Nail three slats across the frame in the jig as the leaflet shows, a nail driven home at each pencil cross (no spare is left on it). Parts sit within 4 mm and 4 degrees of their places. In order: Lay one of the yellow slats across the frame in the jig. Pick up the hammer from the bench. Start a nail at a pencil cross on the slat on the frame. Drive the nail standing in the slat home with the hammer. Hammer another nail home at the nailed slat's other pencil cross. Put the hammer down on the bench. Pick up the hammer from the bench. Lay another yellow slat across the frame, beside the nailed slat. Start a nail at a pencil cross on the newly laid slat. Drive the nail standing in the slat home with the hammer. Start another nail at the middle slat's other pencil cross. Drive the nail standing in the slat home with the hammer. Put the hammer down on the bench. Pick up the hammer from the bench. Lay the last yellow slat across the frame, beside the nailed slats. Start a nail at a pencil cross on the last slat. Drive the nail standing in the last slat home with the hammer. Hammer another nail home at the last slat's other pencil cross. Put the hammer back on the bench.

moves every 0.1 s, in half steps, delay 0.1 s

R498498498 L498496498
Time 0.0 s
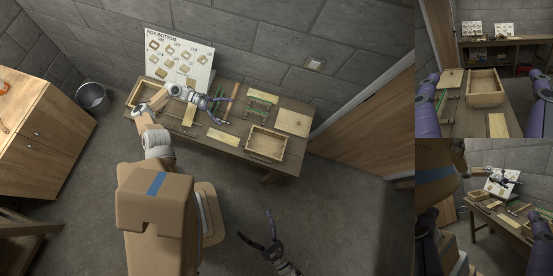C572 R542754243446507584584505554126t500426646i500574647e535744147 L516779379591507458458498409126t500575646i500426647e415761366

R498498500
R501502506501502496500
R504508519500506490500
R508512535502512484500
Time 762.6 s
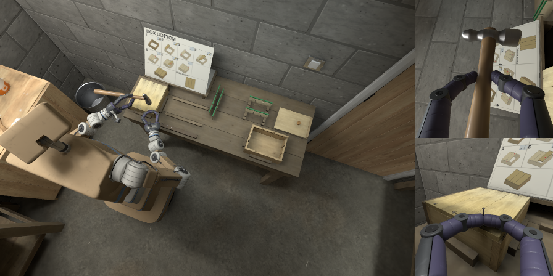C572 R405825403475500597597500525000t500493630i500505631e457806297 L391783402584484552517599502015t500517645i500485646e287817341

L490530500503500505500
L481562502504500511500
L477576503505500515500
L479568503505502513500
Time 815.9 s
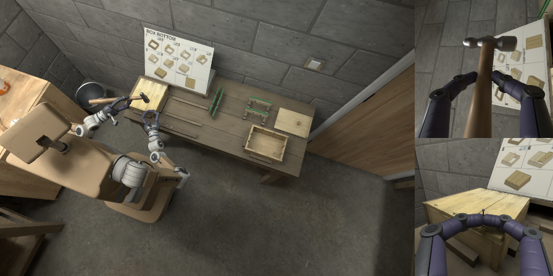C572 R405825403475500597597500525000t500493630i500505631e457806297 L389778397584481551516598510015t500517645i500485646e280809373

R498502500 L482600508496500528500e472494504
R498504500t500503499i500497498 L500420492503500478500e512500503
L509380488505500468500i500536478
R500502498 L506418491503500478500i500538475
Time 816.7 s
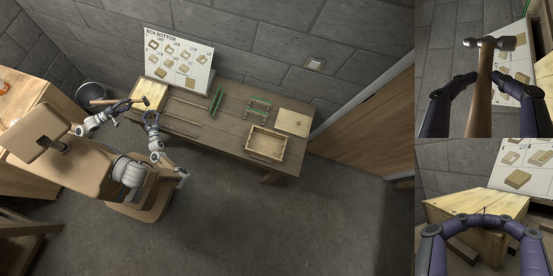C572 R405825403475500597597500525000t500494630i500505631e457806297 L388787398585490552507599509015t500517645i500485646e277808373

R498496498 L501480494503500488500
R498494498 L502464490505500479500
R497492497 L503456488504500474500
R495492497 L500460490503500478500
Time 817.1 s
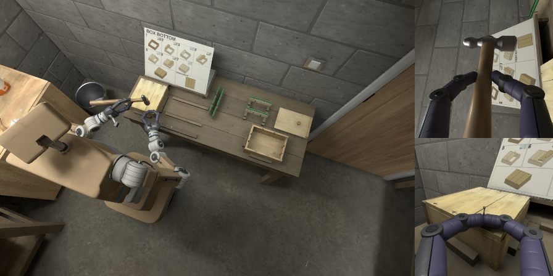C572 R405825403475500597597500525000t500494631i500505631e457806297 L388783397584483551514598510015t500517645i500485646e278809372

L499474494503500486500
hold
hold
L498496498
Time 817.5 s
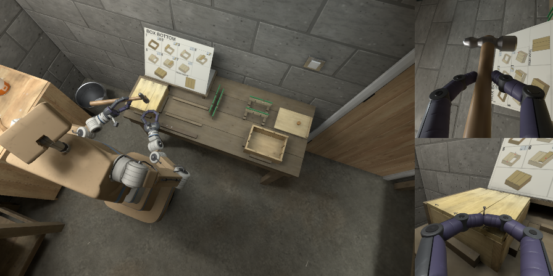C572 R404825403475500597597500525000t500494631i500505631e457806297 L389778396582474551524596512015t500517645i500485646e280810371

L498518500499500506500
L492632517491500547500e461486516
L483710529489500575500e451480524
L490544508498500516500e486494507
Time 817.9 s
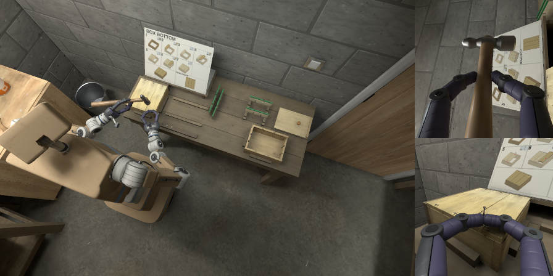C572 R404825403475500597597500525000t500494631i500505631e457806297 L389790397585487551510599509015t500517645i500486646e276809372

L510322476508500438500e541512491
L510324474510500441500i500536478
L503430488506500475500i500538475
L498488498501500494500i500536478
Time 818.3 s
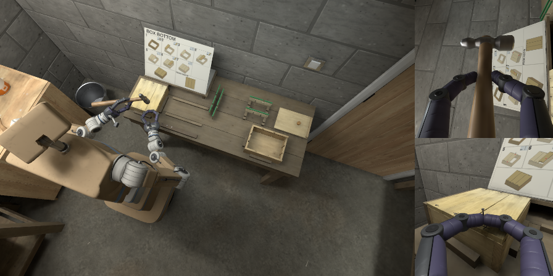C572 R404825403475500597597500525000t500493631i500505631e457806297 L389779396583476551522597511015t500518646i500486645e279809372

hold
hold
Li500537476
hold
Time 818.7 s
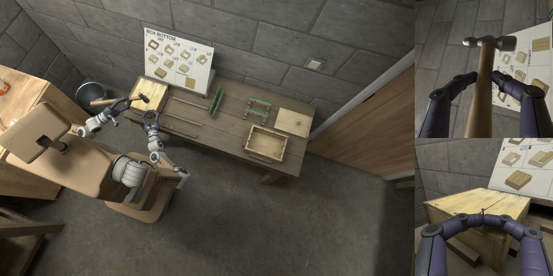C572 R404825403475500597597500525000t500493631i500505631e457806297 L389778396582474551524596512015t500517645i500485646e280809372

hold
R500498500 L496498501498498502500
R500500500 L493500503497498505500
hold
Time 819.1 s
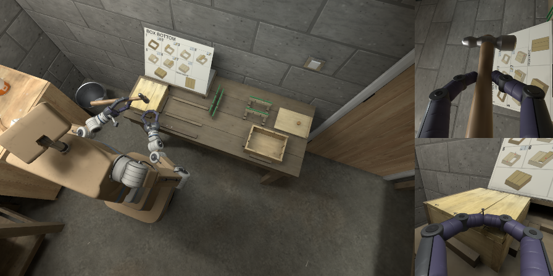C572 R404825403475500597597500525000t500493631i500505631e457806297 L389779396582475551523597511015t500517645i500485646e280810372

hold
hold
L493632513493500548500
L486726526489500582500e451484517
